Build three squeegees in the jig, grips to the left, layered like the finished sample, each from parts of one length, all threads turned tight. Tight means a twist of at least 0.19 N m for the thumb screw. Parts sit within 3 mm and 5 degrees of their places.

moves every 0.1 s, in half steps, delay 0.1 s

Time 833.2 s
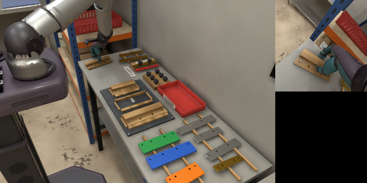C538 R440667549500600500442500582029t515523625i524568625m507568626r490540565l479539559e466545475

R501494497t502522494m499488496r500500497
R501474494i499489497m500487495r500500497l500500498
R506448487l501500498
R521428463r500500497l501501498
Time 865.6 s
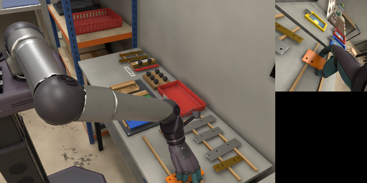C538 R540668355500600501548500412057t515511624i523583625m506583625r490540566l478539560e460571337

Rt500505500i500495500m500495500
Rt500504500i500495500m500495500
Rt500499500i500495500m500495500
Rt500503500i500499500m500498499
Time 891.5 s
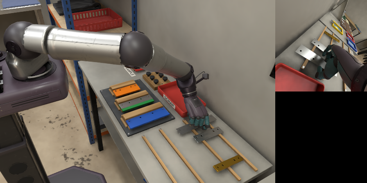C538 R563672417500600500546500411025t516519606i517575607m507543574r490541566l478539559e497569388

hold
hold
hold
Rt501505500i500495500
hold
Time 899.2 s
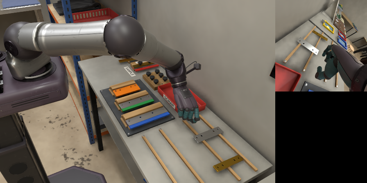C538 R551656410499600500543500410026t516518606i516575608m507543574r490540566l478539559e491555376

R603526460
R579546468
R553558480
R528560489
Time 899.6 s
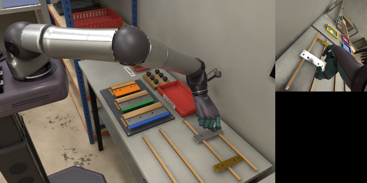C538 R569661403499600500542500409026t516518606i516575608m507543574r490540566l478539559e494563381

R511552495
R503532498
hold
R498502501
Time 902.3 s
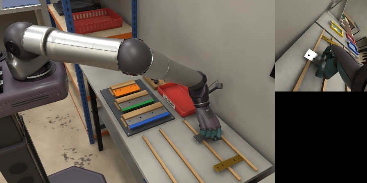C538 R571673402500600500542500409017t517523606i518568607m507543569r490540562l479539556e496572384

Rm500500497
hold
Rm500501498r500501499l500501499
R497498499
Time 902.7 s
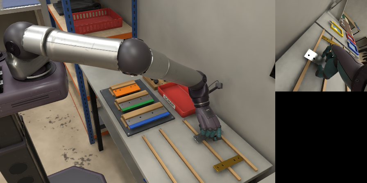C538 R571673403500600500542500409017t517524606i518568607m507544565r490540559l479540553e496572384

R496478501e498490494
R492452505r499501499l500501499e494470487
R473426520e491448482
R450418540e489436483
R427436560503498501500
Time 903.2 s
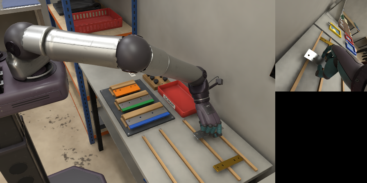C538 R570666404500600500541500409017t517524607i518568607m507544565r490541558l478541552e496568382

R409460573504498502500
R399484583507498503500
R395494585508500505500
R395496585508500505500e503488515
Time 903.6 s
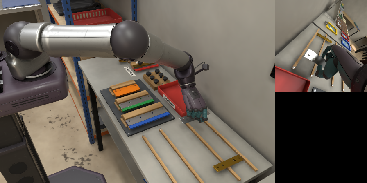C538 R556658416500600502542502409017t517524607i518568607m507544565r490541558l478542552e494558381

R396498586508500505500e505496518
R395498585507498503500e507500522
R395498585507498503500e510502530
R395500585507498503500e512506537
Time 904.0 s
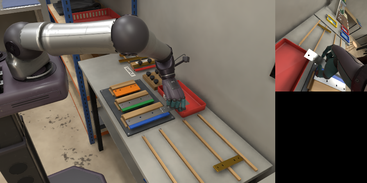C538 R537658431498600507542507410017t517524607i518568607m507544565r490541558l478542552e494556383

R395500585508498505500e513508542
R395500585508500505500e514512543
R394498583508500505500e514514551
R395498585507498503500e515518560
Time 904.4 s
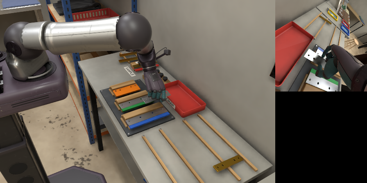C538 R519658446496599511543512411017t517524607i518568607m507544565r490541558l478542552e497557390

R395500585507498503500e514520562
R397500584507498503500e513524571
R400504582507500503500e510526574
R408516572505500504500e509532576
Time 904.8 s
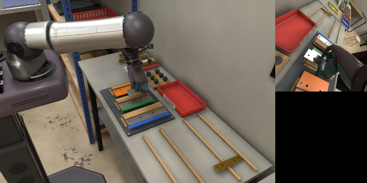C538 R501658462495599515544516411017t517524607i518568607m507544565r490541558l478542552e499561401

R422528560e505538573
R448538541e503540556
R469540522
R487528509
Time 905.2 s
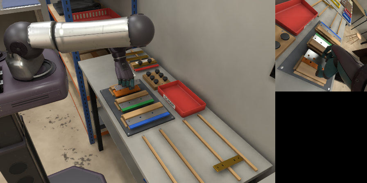C538 R487662474493598517544518412017t517524607i518568607m507544565r490541558l478542552e500567414

hold
hold
hold
hold
hold
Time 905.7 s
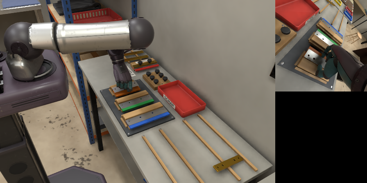C538 R485666475493598517543518412017t517524607i518568607m507544565r490541558l478542552e500570416

hold
R501498497
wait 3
R501502497503500501500
R501504497504500499500t500502498i500497500r500501499
R501506497
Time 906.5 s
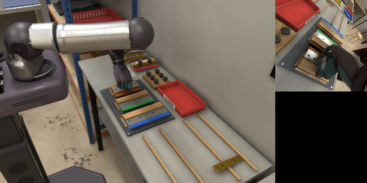C538 R486666475493598518543519412017t517524607i518568607m507544565r490541558l478542552e500570416

R499504498
hold
hold
hold
R498498501492498495500
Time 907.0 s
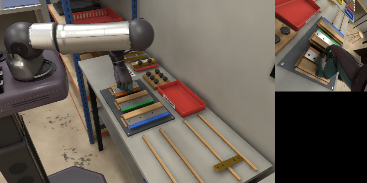C538 R486667475493598519543520412017t517524606i517569609m507544565r490542557l478542552e500570415

R498498501487496492500
R497498502488496493500
hold
R499500498497500499500
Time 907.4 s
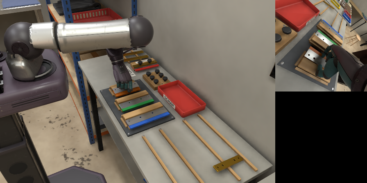C538 R486667475496599513546513412017t517524606i517569609m507544565r490542557l478542552e500570420

hold
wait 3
Rt500501500i500499500
Rt500499500i500501500
Rt500496501i500503500
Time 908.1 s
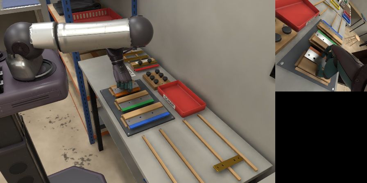C538 R486667475496599512546513412017t517524606i517569609m507544565r490542557l478542552e500570421

Rt498494500i499506499
Rt499495500i499506499m500499504r500499504l500499502
Rm500500506l501497503
Rm500500506l500499503
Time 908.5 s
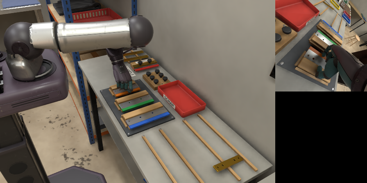C538 R486667475496599512546513412025t516519606i516574608m507544565r490542558l478541552e500570421

Rm500500506r500500502
Rr500500502l500500502
R499494498i500499500r500500502
R501474497r500500502
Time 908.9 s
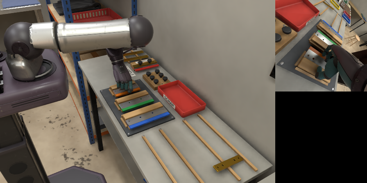C538 R486667475496599512546513412026t516518606i516576608m507544573r490541562l478540555e500570421

R503454493499500498500r500500502l500500502
R517442479491500497500r500500502
R532442465485500495500
R542460454482500495500r500499501l501500501e499470479
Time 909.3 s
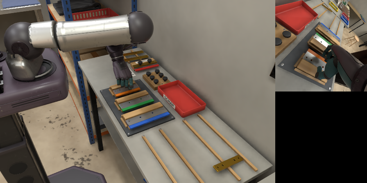C538 R487661474497599511546511412026t516518606i516575608m507544574r490541564l478539558e500565419

R543480453483500496500r500499501l501500501
R529494464
R514498481
R503498493499500498500
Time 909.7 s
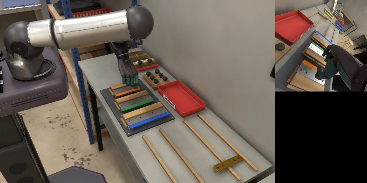C538 R494656466499600501546501411026t516518606i516575608m507544574r490540566l479539559e500561416

hold
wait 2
Rt501499504i500504505m499500504
Rt502492512i501513514m498505523
Rt500482517i503524516m498528544
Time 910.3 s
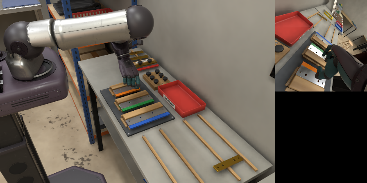C538 R495656465500600501546500411026t516518607i516575609m506544575r490540566l479539559e500560415

Rt498473513i505524511m501552545
Rt500478505i503515503m502553528
Rt499487500i503503501m501536509
Rt499495499i503502500m500518500
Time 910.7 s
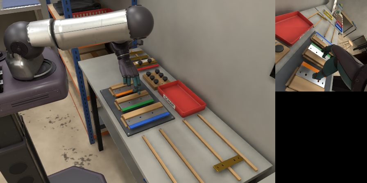C538 R495656465500600501546501411088t516493624i520604625m506588625r490540566l479539559e500561415

hold
Rt499501500i502499500m500500499
R510498486t500511502i501488501m500488500
R527498468t500512501
